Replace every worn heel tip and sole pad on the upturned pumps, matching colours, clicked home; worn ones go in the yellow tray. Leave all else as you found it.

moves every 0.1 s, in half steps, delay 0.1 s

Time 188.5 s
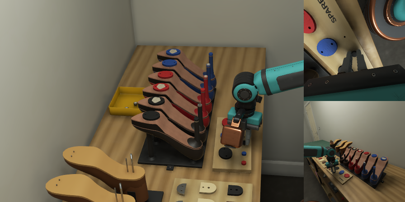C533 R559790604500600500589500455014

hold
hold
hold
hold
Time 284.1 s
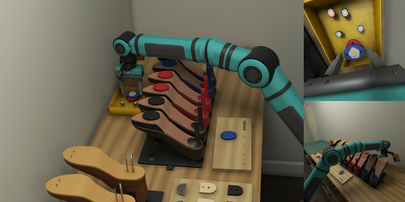C533 R457788700500600500402500521067

R519374480
R528348474500500500505
R533334470
R535332470
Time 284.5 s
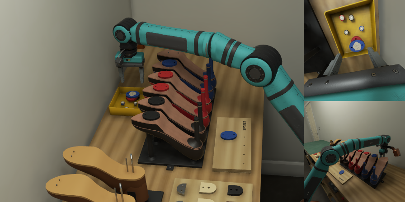C533 R460768697500600500402500521072

R535342470
R540360464
R552384455
R570412437500502500500
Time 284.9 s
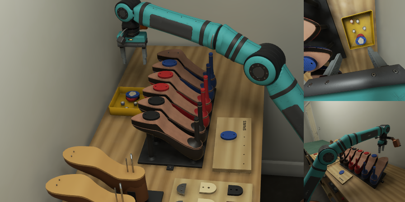C533 R465748693500600500402500521072

R590442419
R608466404
R622482392
R628492386500502500500
